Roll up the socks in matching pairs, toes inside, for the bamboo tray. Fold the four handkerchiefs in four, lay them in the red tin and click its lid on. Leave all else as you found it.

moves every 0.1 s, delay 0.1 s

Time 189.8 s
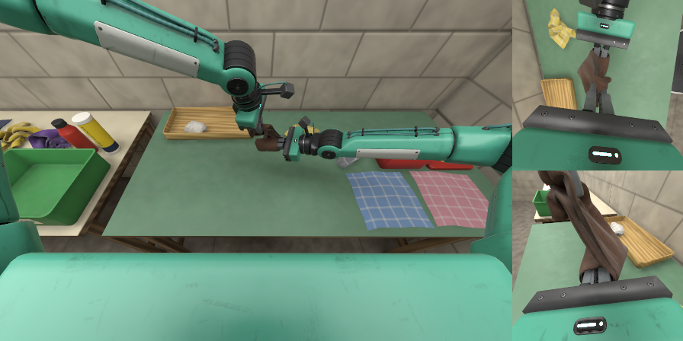C554 R507611362412534533528480594004e634557307 L502586355523592531477536410007e407499316 E500554

R498499499483507507500 L499506498501500496500e496505501
R498499499484507506500e504520495 L499505498502499496500e498503501
R499500498485506505500 L499505498501499496500e495507503
R501499498485506506500e503518494 L500505498501500496500
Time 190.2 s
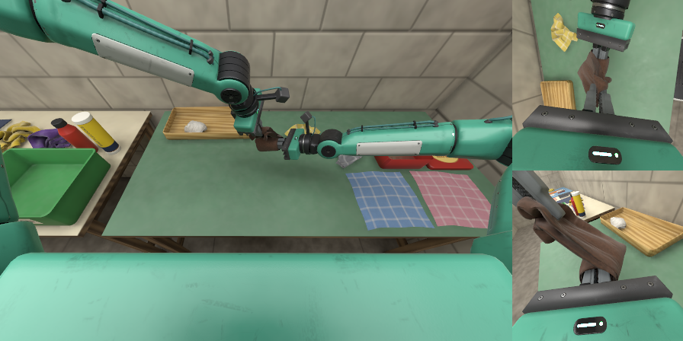C554 R507611362412535533538507592004e634556307 L502589354528590533480539410007e406500316 E500554

R499498498484506507500e499502500 L500505498501500495500
R497499498483507507500 L501507496501501495500e487523508
R497498498482507507500 L502507495501501495500e473559519
R498499498482507507500 L498506498501499495500e467577519
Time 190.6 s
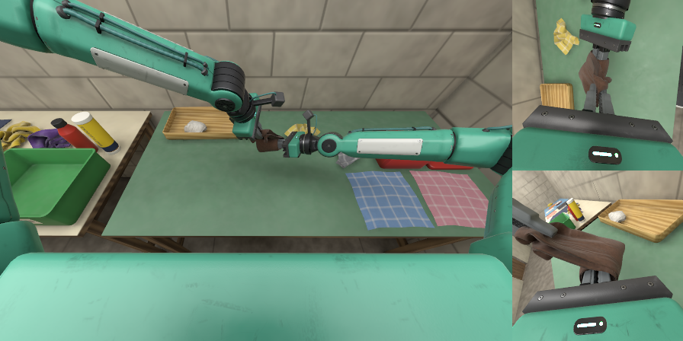C554 R507611362412534533544531584004e634558307 L503591354534588534482541411007e401505317 E500554

R499500499482507507500 L495506501501498495500e474562510
R499499499482507507500 L498505500502499495500e483542504
R500498498482507507500 L501505497502500495500e489538503
R500499498482507507500 L500506497501500495500e488539501
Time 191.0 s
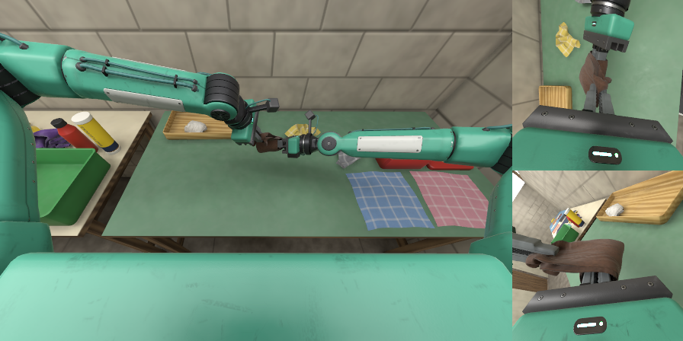C554 R507611361412535533548556568004e635558306 L502594354540585536486544411007e391530322 E500554

R499499499482507507500 L499506498501499495500e491537500
R499500499482507507500 L499506499502499495500e492534499
R500499499482507507500 L500506498502500495500e492530497
R500499499482507507500 L500506497501500495500e492528497
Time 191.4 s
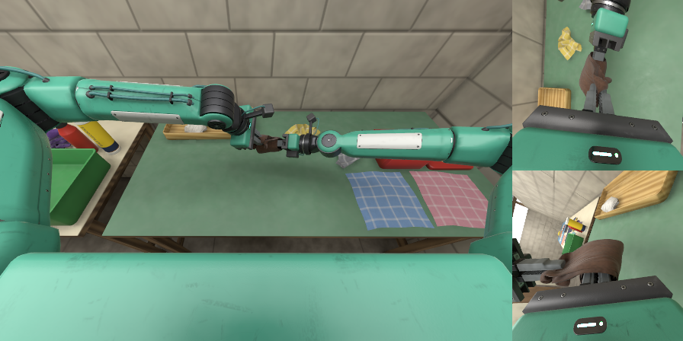C554 R507611361412535533547576545004e634558307 L502598353545581538490546412007e386546322 E500554

R500499499482507507500 L499506497501499495500e494526496
R500497500486506506500 L499503498501499496500e494521496
R500500499492503503500
hold
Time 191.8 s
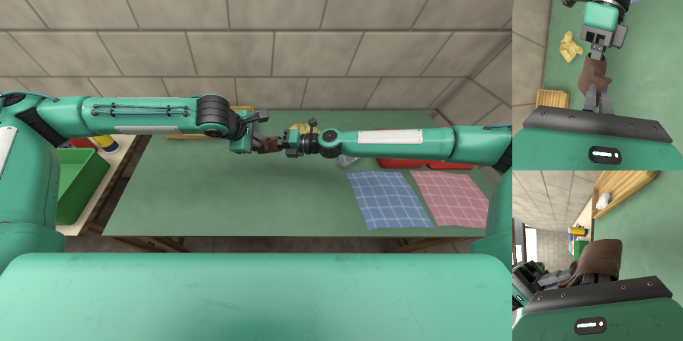C554 R507611361412535533542588520004e634558307 L502600353550577539494548413007e383555321 E500554

hold
hold
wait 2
L500499499
L501500500500501500510e500509500
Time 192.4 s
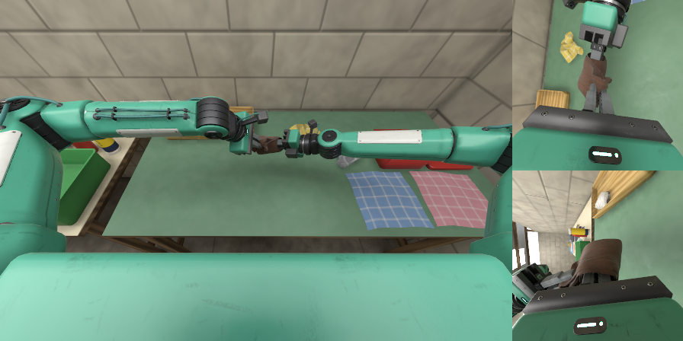C554 R507611361412535532542589518004e634558307 L502600353550577540494549413007e383556321 E500554

Le502512500
L499501497500500500518e501514499
L499501496e501511499
L499502494500500500526e499514498
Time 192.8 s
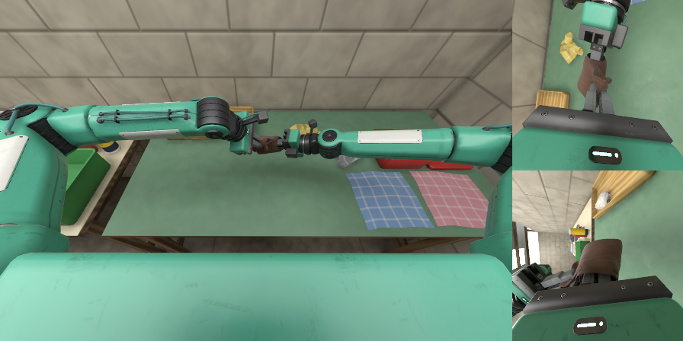C554 R507611361412535533542589518004e634558307 L503601353550577539494549413007e383560320 E500554

L499502493e499513498
L498502492500500500535e498513497
L498502493e501512498
L499502493500500500508e500513498
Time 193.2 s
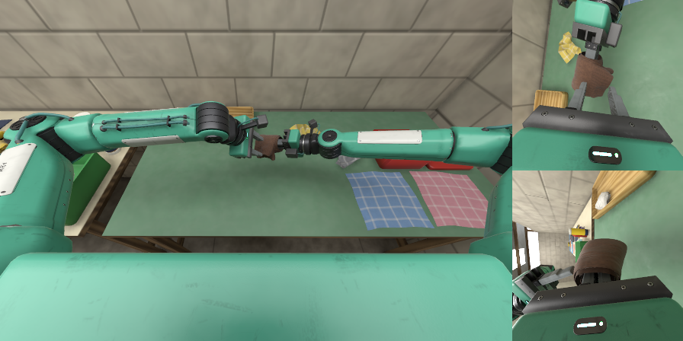C554 R507611361412535533542589518004e634558307 L502602351550577539494549413042e383566319 E500554

L500502492e501514498
L499501491e500513497
L498502490e501512497
L497502490500500500503e499513496
